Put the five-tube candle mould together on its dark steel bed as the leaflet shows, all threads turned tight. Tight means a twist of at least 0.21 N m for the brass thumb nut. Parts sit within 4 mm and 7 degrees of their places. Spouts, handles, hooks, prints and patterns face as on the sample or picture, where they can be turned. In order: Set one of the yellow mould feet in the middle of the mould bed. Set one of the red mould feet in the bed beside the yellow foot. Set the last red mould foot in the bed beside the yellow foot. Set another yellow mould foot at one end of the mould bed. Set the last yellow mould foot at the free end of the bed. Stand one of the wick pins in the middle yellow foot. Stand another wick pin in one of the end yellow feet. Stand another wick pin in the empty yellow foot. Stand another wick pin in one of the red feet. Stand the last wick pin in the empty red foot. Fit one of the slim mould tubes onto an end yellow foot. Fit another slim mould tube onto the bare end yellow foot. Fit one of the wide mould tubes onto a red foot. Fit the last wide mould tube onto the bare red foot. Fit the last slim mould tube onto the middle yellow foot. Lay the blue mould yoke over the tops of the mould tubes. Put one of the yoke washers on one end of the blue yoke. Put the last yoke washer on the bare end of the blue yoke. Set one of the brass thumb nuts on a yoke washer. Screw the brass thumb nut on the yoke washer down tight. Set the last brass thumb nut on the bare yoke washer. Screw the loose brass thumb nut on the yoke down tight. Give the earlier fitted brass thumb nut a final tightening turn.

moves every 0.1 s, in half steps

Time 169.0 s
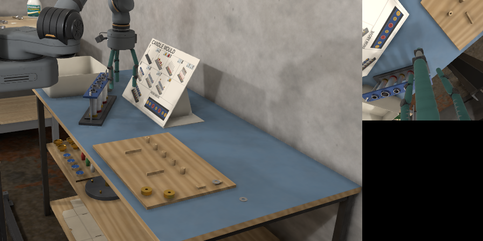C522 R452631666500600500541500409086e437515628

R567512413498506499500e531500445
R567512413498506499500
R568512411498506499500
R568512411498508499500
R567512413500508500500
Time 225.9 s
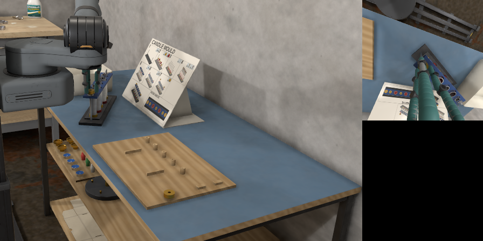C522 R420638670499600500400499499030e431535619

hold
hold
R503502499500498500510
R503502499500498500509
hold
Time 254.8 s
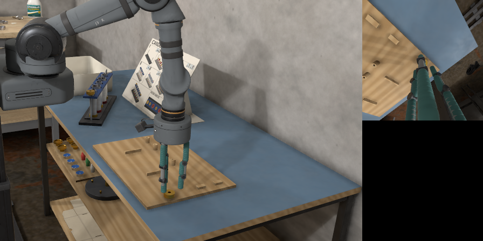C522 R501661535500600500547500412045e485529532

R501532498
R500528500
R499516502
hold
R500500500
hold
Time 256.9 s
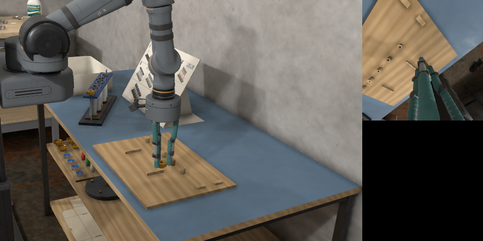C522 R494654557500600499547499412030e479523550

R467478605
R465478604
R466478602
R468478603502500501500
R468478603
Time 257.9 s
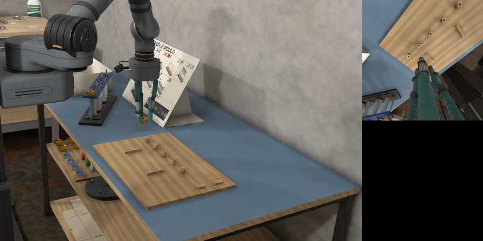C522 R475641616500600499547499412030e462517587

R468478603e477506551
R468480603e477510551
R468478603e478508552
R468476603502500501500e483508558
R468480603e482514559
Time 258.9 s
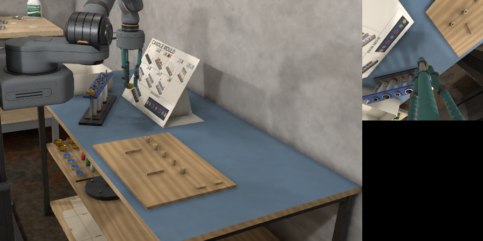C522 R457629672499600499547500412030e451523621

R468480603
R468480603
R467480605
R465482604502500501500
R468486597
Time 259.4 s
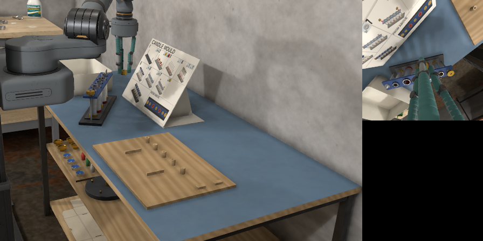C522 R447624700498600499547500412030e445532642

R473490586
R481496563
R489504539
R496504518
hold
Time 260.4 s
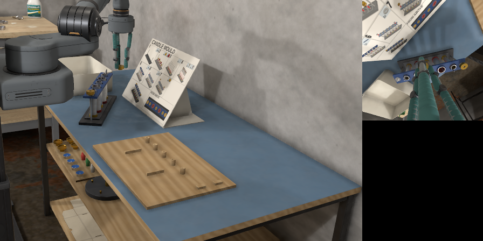C522 R443624713499600500547501412030e438539655

B500537500
B500549501
B500556501
B501557501
B501552500
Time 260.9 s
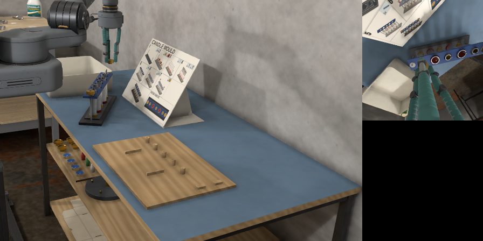C522 R428624739499600500547500412030e425539678

B500543500
B500529500
B500513501
hold
hold
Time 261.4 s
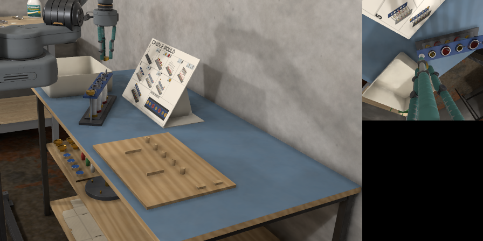C522 R423624747499600500547500412030e418539690

hold
hold
hold
hold
hold
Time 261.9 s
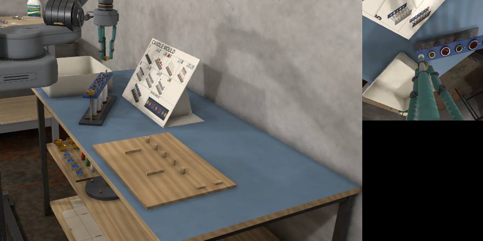C522 R423624747499600500547500412030e418539690

hold
hold
R500508500
R500518500
R500532500
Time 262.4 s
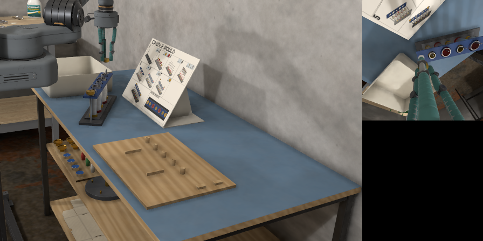C522 R423627747499600500547500412030e419540690

R502540501
R502534501
R500522500
R498510499
hold
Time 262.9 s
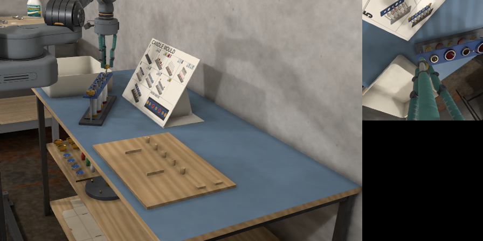C522 R423634747499600500547500412030e419544691

R500500500
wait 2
R499506502
R499512502
R499516502
R500514500
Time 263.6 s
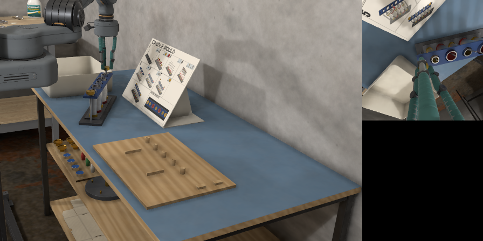C522 R423636748499600500547500412030e419546691

hold
hold
R500500500
hold
R500500500500498500500
R500498500500478500500
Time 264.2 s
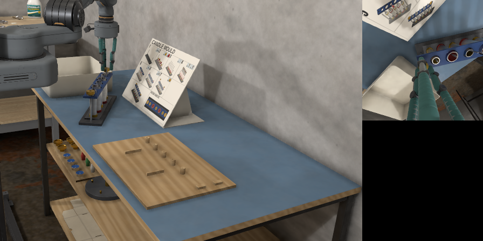C522 R423637748499600500548500412030e419546691

R500500500500452500500
R500500500502426501500
R500500500502410501500
R502498501500402500500
R500498500500400500500
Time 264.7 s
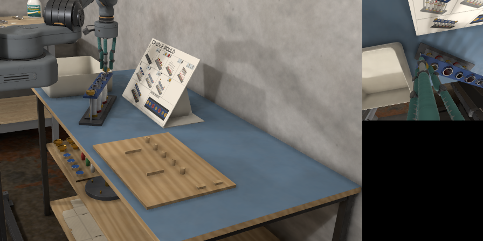C522 R423637748498600500593502463030e419545691

R500500500501400498500
R500500500503400499500
R500500500500398500500e501506498
R502500501500398500500
R502500501500400500500
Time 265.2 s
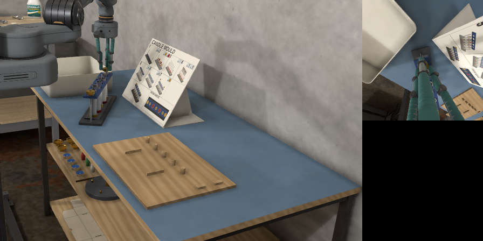C522 R423637748499600500584501554030e419545692

R500500500502400501500
R500500500503398499500
R500498500501398498500
R502500501500400500500
R500500500500400500500
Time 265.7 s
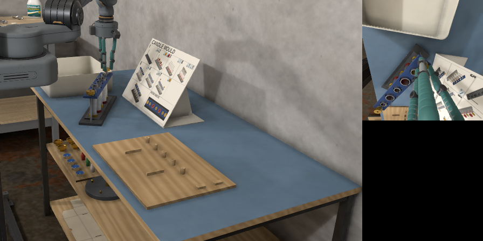C522 R423637748499600500515500599030e419544692

R500500500503398499500
R500500500503402499500
R500500500500418500500e500508500
R500500500500440500500
R500504500500466500500
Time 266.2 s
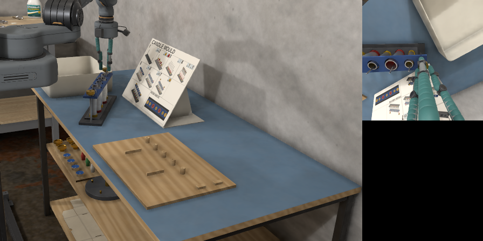C522 R423637748499600500435499576030e419544692

R500506500500492500500
R501506503503522499500
R502502501501548498500
R502502501500576500500
R502502501500594500500
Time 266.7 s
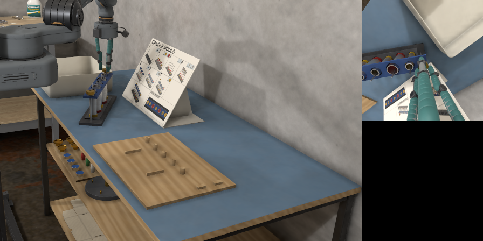C522 R423638747499600500455499590030e419544692

R502502501500602500500
R502502501499604502500
R501502503497604501500
R501502503497604501500e502514501
R502502501500604500500
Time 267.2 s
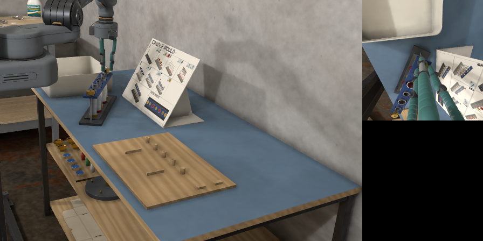C522 R423638747499600500548501587030e419545692

R502502501500602500500
R502502501500604500500
R502502501500604500500
R502502501499604502500
R502502501499604502500
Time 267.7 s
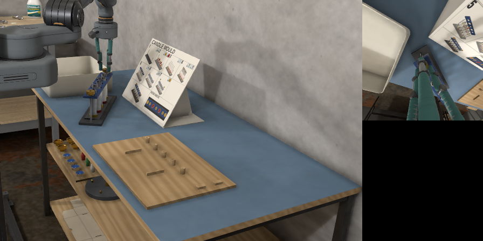C522 R423638747499600500600501510030e419546691

R502502501499604502500
R502502501499602502500
R501502503499604502500
R501502503498604499500e499512502
R501502503498604499500
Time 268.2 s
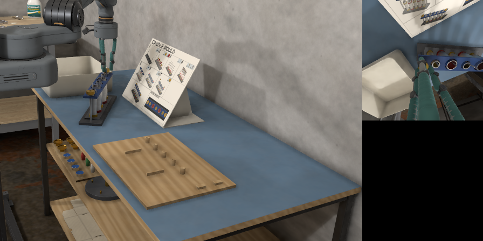C522 R423638747499600500571501430030e419546691

R502502501500602500500
R502502501500602500500
R502502501499604502500
R502502501500604500500
R502502501500604500500e503512499
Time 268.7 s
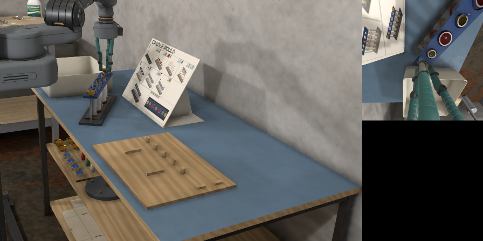C522 R423638747499600500473500404030e419547691

R501502503499604502500
R501502503500604500500
R501502503500604500500
R502502501500602500500
R502502501500602500500
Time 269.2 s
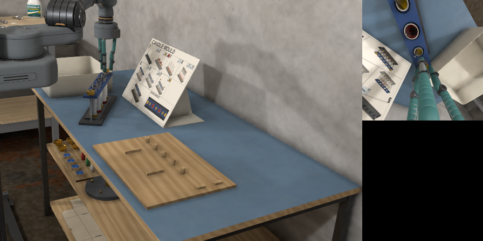C522 R423638747499600500405499468030e420549690

R501502503499600502500
R501502503499584502500
R501502503500564500500
R501502503498536499500e499514502
hold
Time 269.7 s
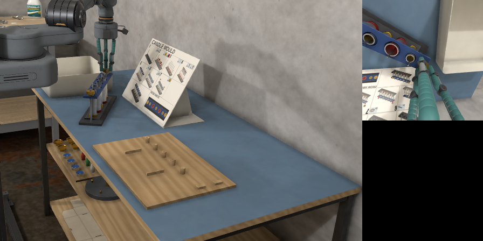C522 R423638747499600500406499534030e420551690

R502502501500500500500
hold
hold
R501502503500498500510
R501502503500498500509
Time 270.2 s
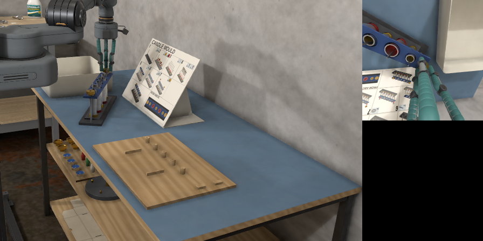C522 R423638748499600500406499535032e420551690

hold
R498500499
R498500499500496500500
R498500499500476500500
R500500500500450500500
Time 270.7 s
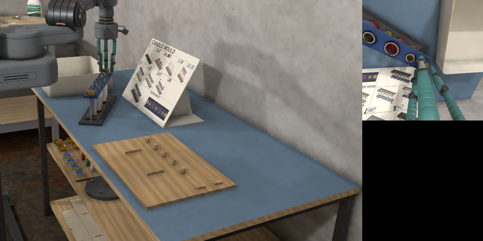C522 R423638748499600500404499527039e420551690

R500500500502424501500
R500500500502406501500
R500500500500398500500
R499500502501396498500
R499500502503396499500
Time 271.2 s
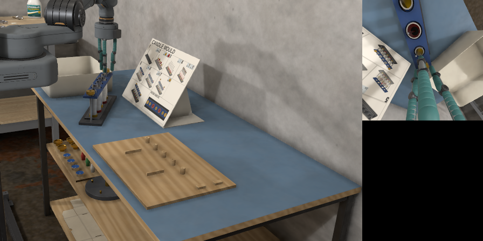C522 R423638748498600499411498454039e419549691

R498500499502396501500
R501498498500396500500
R500500500500396500500
R499500502502396501500e502502501
R500500500502396501500
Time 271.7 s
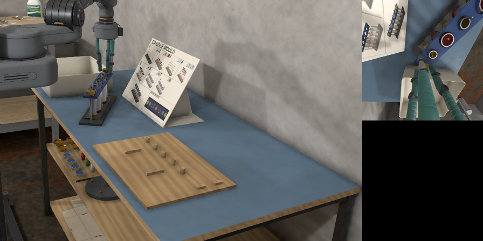C522 R423638748499600500498500400039e419548691

R501500498500396500500
R501498498500396500500
R500500500500396500500
R500500500502396501500
R500500500502396501500
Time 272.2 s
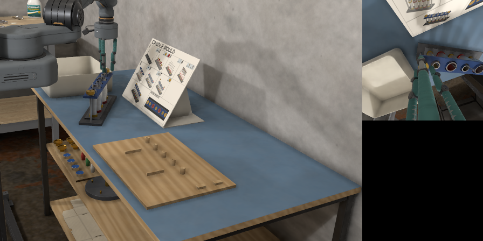C522 R423638748498600500582501442039e419546692

R500500500503396499500
R500500500501396498500
R500500500500396500500e501504498
R500500500500398500500
R500500500500396500500
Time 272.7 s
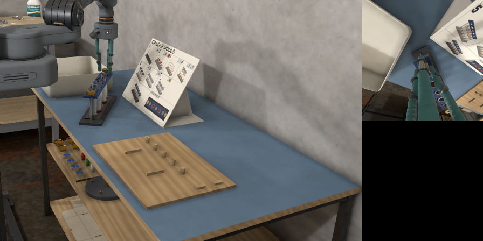C522 R423638748499600500594501535039e419546692

R500500500500396500500
R500500500502396501500
R500500500502396501500
R500500500501396498500
R500500500501396498500
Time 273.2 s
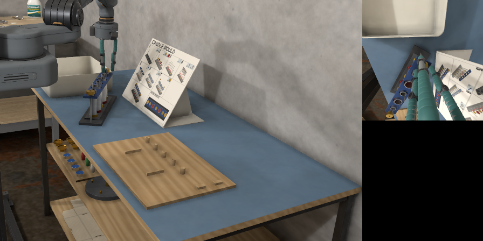C522 R423638748498600500533501595039e419545692

R498500499500396500500
R500500500500396500500
R500500500502400501500e503504499
R500500500502416501500
R500500500500436500500
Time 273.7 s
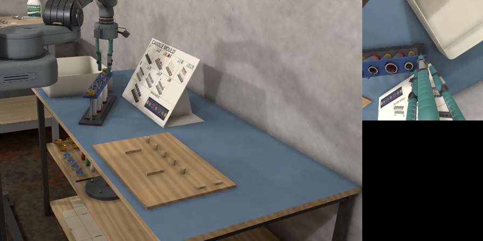C522 R423638748498600500442499582039e419545692

R500500500500466500500
R500500500500490500500
hold
R500500500500500500500
hold
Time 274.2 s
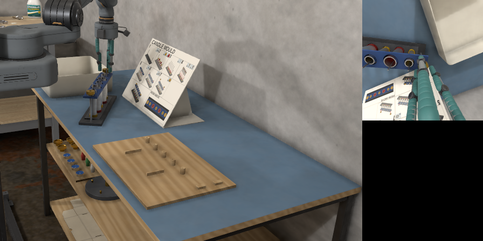C522 R423638747498600500426499567039e419545692

R499500502500500500485
R500500500500502500500
hold
hold
hold
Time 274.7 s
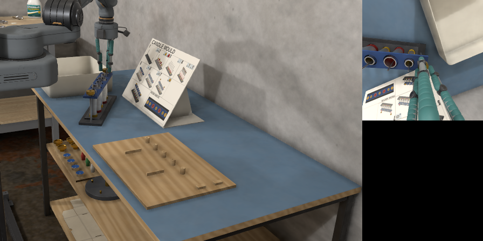C522 R423638747498600500426499567031e419545692

hold
R500500500500502500500
R500500500500522500490
R500500500500548500500
R502500501500574500500
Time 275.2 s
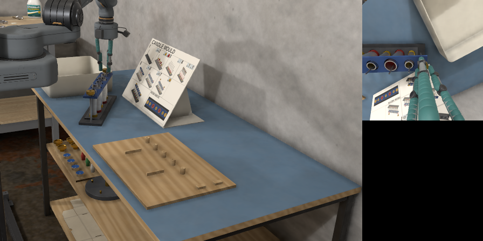C522 R423638747498600500434499576031e419545692

R502500501498594499500
R500500500498602499500
R500500500498604499500e500506500
R500500500500604500500
R502500501499604502500
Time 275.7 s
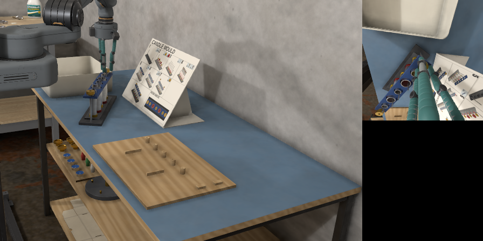C522 R423638747499600500527500596030e419545692

R502500501497604501500
R500500500498604499500
R500500500500604500500
R500500500499604502500e504508499
R500500500499604502500
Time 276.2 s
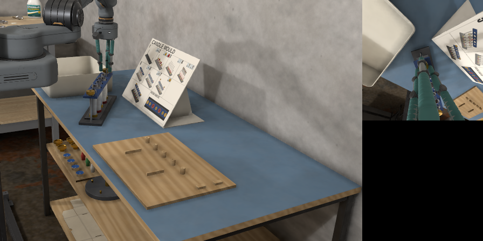C522 R423638748499600500595501532030e419546692

R500500500500604500500
R500500500498604499500
R500500500499606502500
R500500500499606502500
R500500500497604501500e503512499
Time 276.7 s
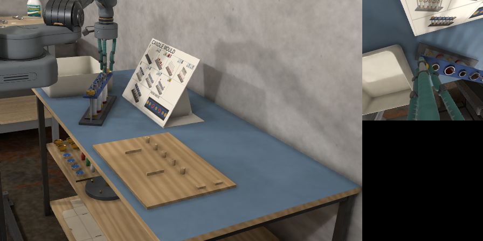C522 R423638747499600500579501439030e419546691

R499500502497604501500
R500500500500604500500
R500500500500604500500
R500500500500604500500
R499500502498604499500
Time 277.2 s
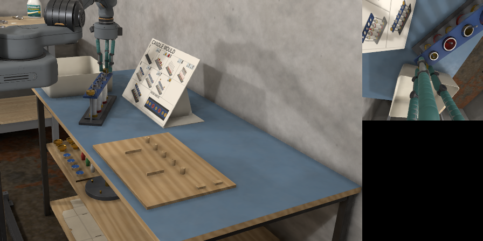C522 R423638747499600500493500400030e419547691

R499500502497604501500
R499500502499604502500
R502500501500604500500e504510495
R501500503500604500500
R501500503500604500500
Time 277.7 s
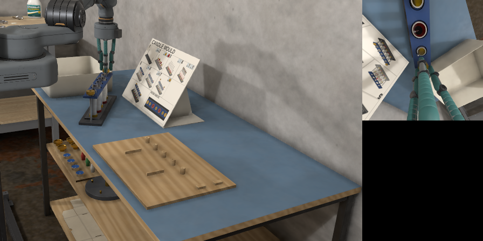C522 R423638747499600500414499450030e419549690

R501500503497604501500
R501500503497600501500
R501500503500584500500
R502500501500564500500
R502500501500536500500
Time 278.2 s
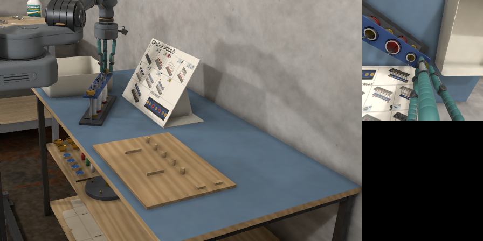C522 R423638747498600500404499529030e420550690

hold
hold
R501500503500500500510
R501500503500500500509
hold
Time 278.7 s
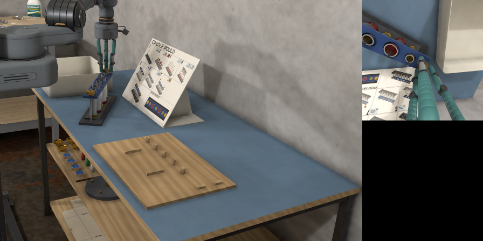C522 R423638748499600500406499535034e420550690

hold
R499500497500494500500
R499500497500476500500
R500500500500452500500
R499500502500424500500
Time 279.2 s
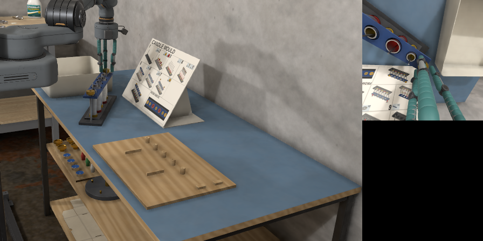C522 R423638748498600500401499517039e420550691

R500500500502406501500e502500501
R500500500503398499500
R501500498503396499500
R500500500500396500500
R500500500500396500500
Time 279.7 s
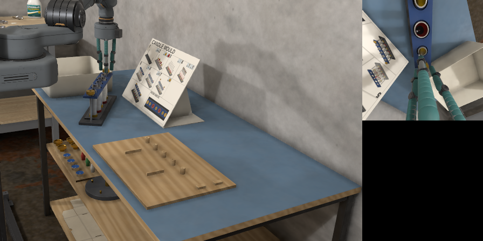C522 R423638747499600500422499438039e419549691

R499500502500396500500
R500500500502396501500
R500500500502396501500
R500500500502396501500
R500500500501396498500
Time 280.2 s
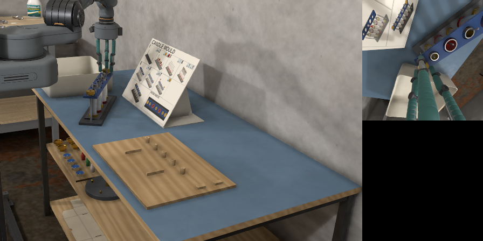C522 R423638748498600500517500402039e419547691

R500500500501396498500e498502499
R500500500500396500500
R503500499502396501500
R500500500502396501500
R500500500500396500500
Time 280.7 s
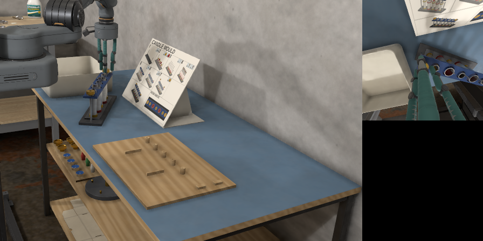C522 R423639748499600500591501459039e419546691

R498500499500396500500
R500500500500396500500
R500500500500396500500
R500500500502396501500
R500500500503396499500
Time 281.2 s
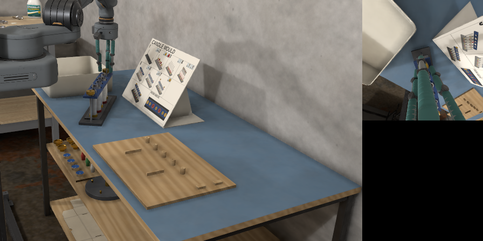C522 R423639748498600500590502544039e419545692

R500500500503396499500e501502496
R500500500500396500500
R500500500500396500500
R500500500500396500500
R500500500501396498500
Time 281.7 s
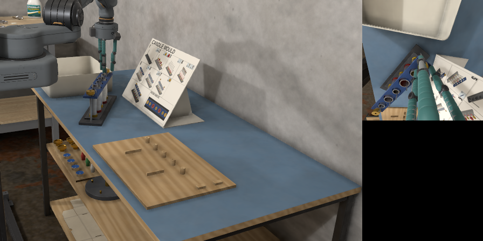C522 R423639748498600500503500600039e419545692

R500500500503396499500
R500500500502400501500
R500500500500416500500
R500502500500438500500
R500502500500466500500
